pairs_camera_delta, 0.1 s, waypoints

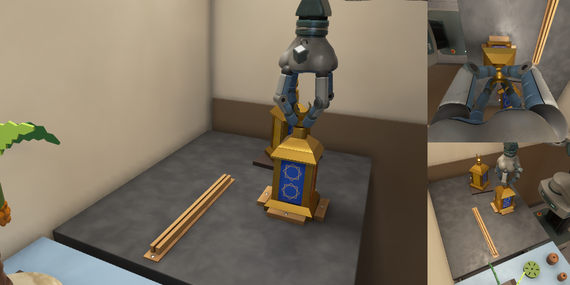R 182 -53 702, -1 93 35, -36 -34 87, 20, tips 0 -20 157, 21 0 157, 0 20 157, -19 0 157. Base. Camera 414, 1 -93 -36

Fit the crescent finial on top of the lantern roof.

position x=-1 y=+1 z=+1 rotation rx=+0.0 ry=+14.6 rz=+5.7 grip=-14 thumb thumb_x=+0 thumb_y=+10 thumb_z=-5 index index_x=-17 index_y=+0 index_z=-8 middle middle_x=+2 middle_y=-16 middle_z=-8 ring ring_x=+14 ring_y=+0 ring_z=-7 | base forward=+0 left=+0 turn_left=+0.0
